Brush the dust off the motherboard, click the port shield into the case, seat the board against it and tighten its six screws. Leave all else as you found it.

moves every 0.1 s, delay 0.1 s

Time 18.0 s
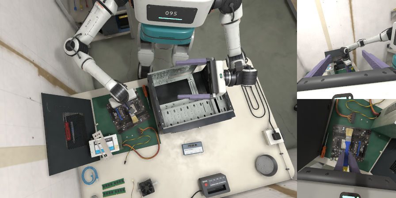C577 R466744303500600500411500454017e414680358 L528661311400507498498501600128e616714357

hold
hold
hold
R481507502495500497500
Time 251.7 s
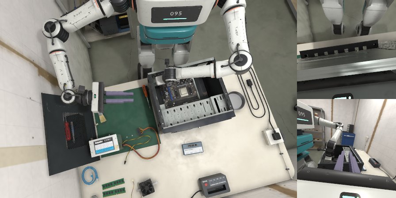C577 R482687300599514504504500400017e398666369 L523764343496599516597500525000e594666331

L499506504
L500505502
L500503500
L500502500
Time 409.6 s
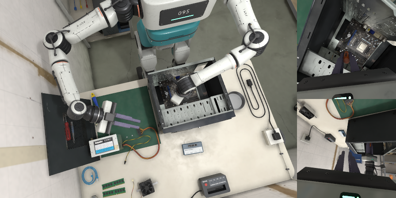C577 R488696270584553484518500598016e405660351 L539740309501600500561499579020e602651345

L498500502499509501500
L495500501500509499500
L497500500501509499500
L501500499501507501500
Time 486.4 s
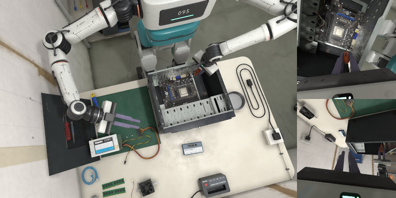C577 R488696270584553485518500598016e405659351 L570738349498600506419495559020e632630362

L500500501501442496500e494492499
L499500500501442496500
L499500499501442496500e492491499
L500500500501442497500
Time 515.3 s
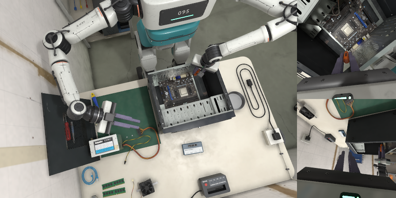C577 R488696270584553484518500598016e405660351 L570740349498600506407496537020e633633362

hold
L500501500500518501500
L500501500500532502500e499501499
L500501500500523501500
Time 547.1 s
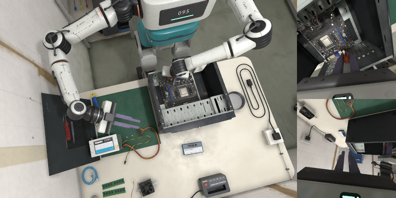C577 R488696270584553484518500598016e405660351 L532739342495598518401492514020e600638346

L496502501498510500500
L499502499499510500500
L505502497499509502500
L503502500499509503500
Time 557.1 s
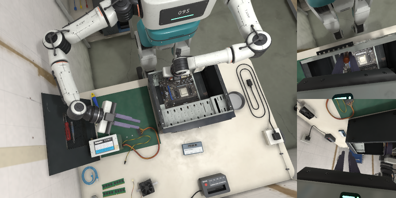C577 R488696270584553484518500598016e405659351 L531739342496598518600503506020e605654345

L504502503498509502500
L500502501497509502500
L496502497499509500500
L500502497500510500500
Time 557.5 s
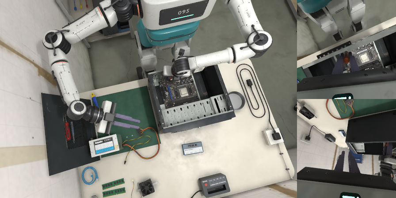C577 R488696270583553484518500598016e405659351 L531739342496598517600506493020e605655345

L506502500498510502500
L504502500498509502500
L500502499499508500500
L498502499499506499500
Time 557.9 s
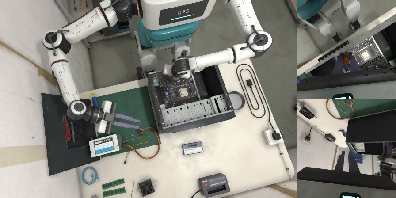C577 R488695270583553484518500598016e405659351 L532739342494598517598509481020e607655345

hold
hold
hold
L500499499499499500500
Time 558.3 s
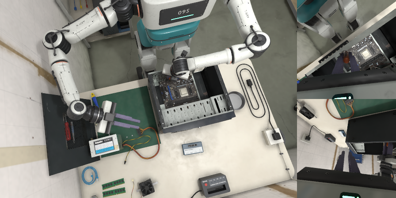C577 R488696270584553484518500598016e405659351 L531739342496598517597508477020e606655345

L500497500499494499500
L500497500500474496500
L500499500502454492500e498490500
L500500500503445491500
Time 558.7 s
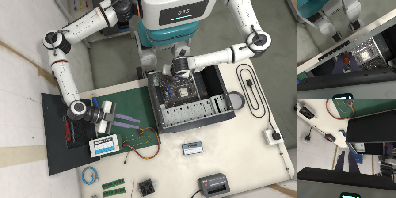C577 R488696270584553484518500598016e405659351 L532738342495599516600504504020e606653345

L500499500503443490500
L500499500503443490500
L499500500502443491500
L500501500502443491500
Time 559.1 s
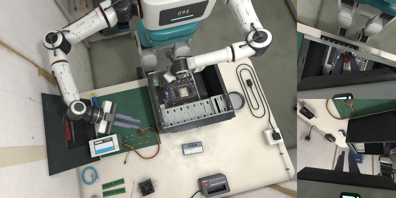C577 R488696270584553484518500598016e405660351 L531738342496599517561489579020e604649345

L500500500502443490500e494488500
L500500499503442490500
L500500499502442491500
L500500500502443490500e496485502
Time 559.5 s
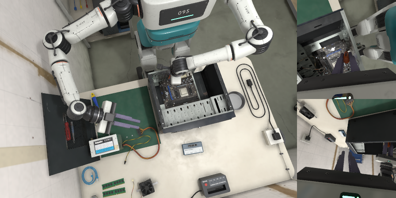C577 R488696270584553484518500598016e405659351 L531738342496598517477483596020e603644345

L500499501502443490500
L500500500503443490500
L500500500503443491500
L500500500502443491500
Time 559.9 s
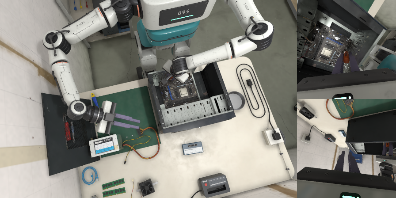C577 R488696270584553484518500598016e405660351 L531739342496598517410489543020e600639346

L501500500502443490500e489480504
L500499500503443490500
L500499500503443490500
L500500500502443490500
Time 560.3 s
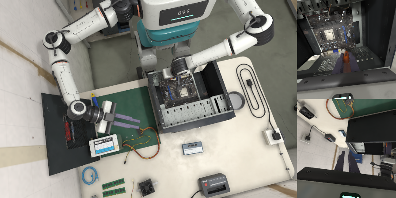C577 R488696270584553484518500598016e405660351 L531738342495598517409503458020e595631348

L500500500502443490500
L501500500503443490500
L501501500503447491500
L500501500501467494500
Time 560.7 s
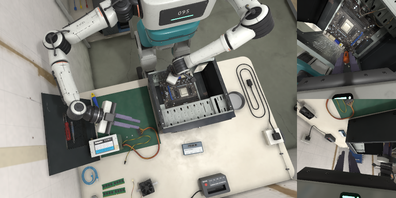C577 R488696270584553485518500598016e405660351 L532739342495598517483516403020e588623351

L500500500500488498500
hold
hold
L500502500500505500500
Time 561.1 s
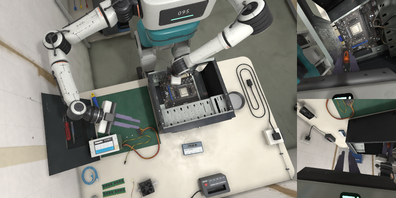C577 R488696270584553485518500598016e405660351 L532739342495599516494516402020e587622351

L500503500500508501500
L498502503500509502500
L497502504500509502500
L500502499500510502500
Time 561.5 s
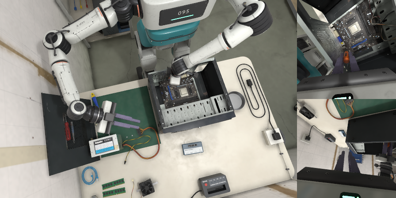C577 R488696270583553484518500598016e405660351 L531739342496599517483516403020e587623351

L503502495500510502500
L503502499499509502500
L501502504498509501500
L499502500498509501500
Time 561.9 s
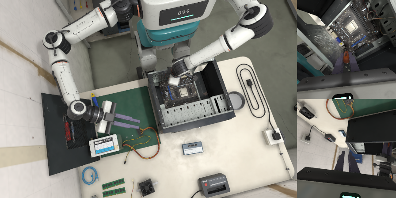C577 R488696270583553484518500598016e405660351 L532739342495598517469515406020e590625350

L499502495500509501500
L502502498500509501500
L504502503498509502500
L500502502498510501500
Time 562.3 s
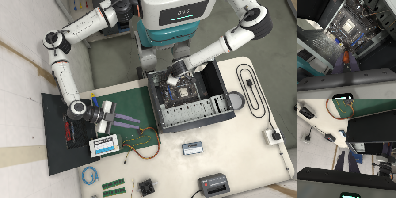C577 R488696270584553485518500598016e405660351 L532739342495598518457514411020e591626349

L496502498500510500500
L500502498500509501500
L506502500499509502500
L502502501498509502500
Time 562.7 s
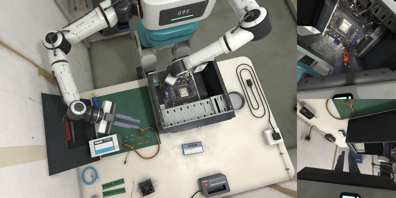C577 R488696270584553484518500598016e405660351 L531739342495598518444512418020e592628349

L496502501499509501500
L497502500499510500500
L501502499499509501500
L503502499500505502500
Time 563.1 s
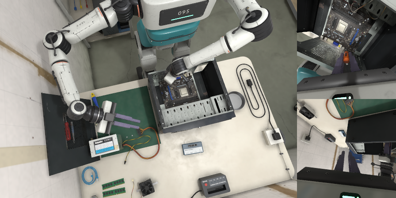C577 R488696270584553484518500598016e405660351 L531739342496598517433510426020e592629348

L502502499500502501500
L501502500
hold
hold
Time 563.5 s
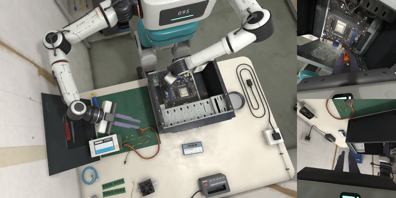C577 R488696270584553484518500598016e405660351 L531739342495598517431509428020e593629348

L501502500499504500500
L501502500499508501500
L501502497499509501500
L502502496499509501500
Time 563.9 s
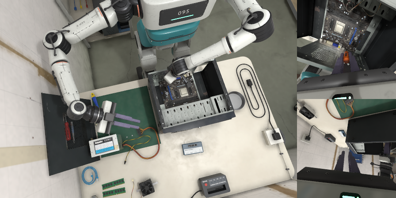C577 R488696270584553484518500598016e405660351 L532739342495598517426508433020e594630348

L502502501499509501500
L501502505498509501500
L499501501499510501500
L498500495500510501500
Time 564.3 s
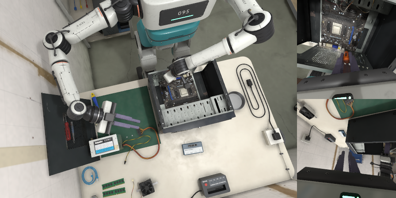C577 R488696270584553485518500598016e405660351 L532740342495599516417505444020e594631348

L501501498500509501500
L504500503499508502500
L500500502499509502500
L496500498500509500500
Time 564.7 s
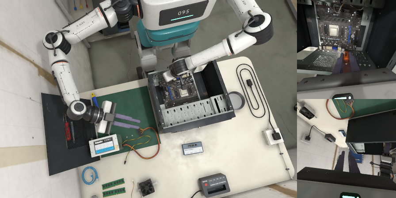C577 R488696270584553484518500598016e405660351 L532740342494599516410502456020e596632348

L499500498500509500500
L505500501499509502500
L502500502499509503500
L496500501500509501500
